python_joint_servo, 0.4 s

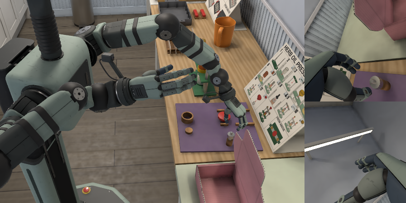R joints 143 61 73 141 37 62 31, 475 -136 604, 70 70 11, 61 -67 42, 81, tips 13 -10 103, 18 89 104, 3 90 105, -11 90 102. L joints 113 4 -15 74 -31 -3 -19, 637 228 123, 1 0 -100, -91 42 -1, 41, tips 13 -12 104, 20 -66 105, 5 -66 105, -8 -34 55. Torso joints 785. Base. Camera 584 -730 1032, -21 73 -65, 96 27 -1
right.servo_j([2.504, 1.057, 1.268, 2.454, 0.639, 1.085, 0.546])
right.gripper.move(0.081)
right.move_thumb(0.013, -0.010, 0.103)
right.move_index(0.018, 0.089, 0.104)
right.move_middle(0.003, 0.090, 0.105)
right.move_ring(-0.011, 0.090, 0.102)
left.servo_j([1.969, 0.067, -0.267, 1.294, -0.535, -0.052, -0.333])
left.gripper.move(0.041)
left.move_thumb(0.013, -0.012, 0.104)
left.move_index(0.020, -0.066, 0.105)
left.move_middle(0.005, -0.066, 0.105)
left.move_ring(-0.008, -0.034, 0.055)
torso.move(0.785)
base.move(0.000, 0.000, 0.000)

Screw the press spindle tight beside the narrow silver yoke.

right.servo_j([2.503, 1.056, 1.268, 2.452, 0.637, 1.085, 0.544])
left.servo_j([1.930, 0.069, -0.260, 1.267, -0.527, -0.044, -0.333])
